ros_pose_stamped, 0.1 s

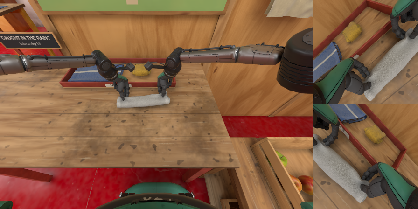R 561 -30 861, -33 -1 -94, 91 26 -32, 10, tips 16 36 124, 24 61 126, 6 60 125, -10 40 62, -21 40 56. L 543 167 859, -35 -2 -94, -93 14 35, 18, tips 14 -30 125, 23 -62 125, 7 -63 126, -10 -40 63, -22 -40 57. Base. Head 0 46. Camera 121 0 1319, 62 0 -78, 0 -100 0
right_pose: {position: {x: 0.5606, y: -0.0301, z: 0.8609}, orientation: {x: -0.597, y: -0.784, z: 0.106, w: 0.131}}
right_gripper: {position: 0.0099}
right_thumb: {thumb_x: 0.0164, thumb_y: 0.0358, thumb_z: 0.1238}
right_index: {index_x: 0.0236, index_y: 0.0612, index_z: 0.1258}
right_middle: {middle_x: 0.0061, middle_y: 0.0602, middle_z: 0.1250}
right_ring: {ring_x: -0.0096, ring_y: 0.0403, ring_z: 0.0624}
right_little: {little_x: -0.0214, little_y: 0.0395, little_z: 0.0564}
left_pose: {position: {x: 0.5433, y: 0.1666, z: 0.8592}, orientation: {x: 0.647, y: -0.741, z: -0.108, w: 0.143}}
left_gripper: {position: 0.0176}
left_thumb: {thumb_x: 0.0142, thumb_y: -0.0299, thumb_z: 0.1247}
left_index: {index_x: 0.0234, index_y: -0.0620, index_z: 0.1254}
left_middle: {middle_x: 0.0067, middle_y: -0.0631, middle_z: 0.1257}
left_ring: {ring_x: -0.0098, ring_y: -0.0401, ring_z: 0.0635}
left_little: {little_x: -0.0221, little_y: -0.0402, little_z: 0.0567}
base: {forward: 0.0000, left: 0.0000, turn_left: 0.000}
head: {pan: 0.001, tilt: 0.800}

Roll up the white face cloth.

right_pose: {position: {x: 0.5624, y: -0.0298, z: 0.8617}, orientation: {x: -0.597, y: -0.784, z: 0.106, w: 0.131}}
right_gripper: {position: 0.0221}
right_thumb: {thumb_x: 0.0134, thumb_y: 0.0288, thumb_z: 0.1248}
right_index: {index_x: 0.0236, index_y: 0.0622, index_z: 0.1258}
right_middle: {middle_x: 0.0061, middle_y: 0.0632, middle_z: 0.1260}
right_ring: {ring_x: -0.0096, ring_y: 0.0403, ring_z: 0.0644}
right_little: {little_x: -0.0214, little_y: 0.0387, little_z: 0.0586}
left_pose: {position: {x: 0.5456, y: 0.1667, z: 0.8597}, orientation: {x: 0.647, y: -0.741, z: -0.108, w: 0.143}}
left_gripper: {position: 0.0210}
left_thumb: {thumb_x: 0.0152, thumb_y: -0.0300, thumb_z: 0.1247}
left_index: {index_x: 0.0234, index_y: -0.0630, index_z: 0.1254}
left_middle: {middle_x: 0.0067, middle_y: -0.0631, middle_z: 0.1247}
left_ring: {ring_x: -0.0099, ring_y: -0.0403, ring_z: 0.0647}
left_little: {little_x: -0.0220, little_y: -0.0404, little_z: 0.0578}
